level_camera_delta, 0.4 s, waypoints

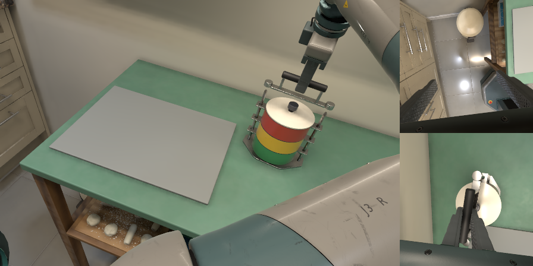R 303 342 579, 14 95 27, -43 31 -85, 17. L -526 254 709, 0 100 0, 95 0 -32, 128. Base. Camera 584, 9 68 73, 99 -13 0

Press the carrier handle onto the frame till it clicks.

R499523499501501500483 L500500500500500500500 B500500500
